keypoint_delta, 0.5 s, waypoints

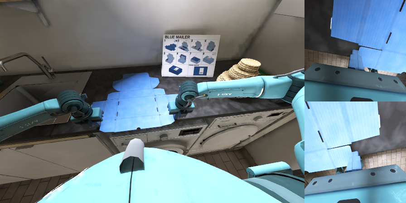R 126 459 316, -5 99 13, 99 3 14, 0. L -277 460 268, 0 99 15, 99 -2 14, 0. Base. Head -8 47. Camera 479, 0 73 68, 100 0 0

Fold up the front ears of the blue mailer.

R510500492492499498501500500 L515500491504500501504501501 B500500500 E499499
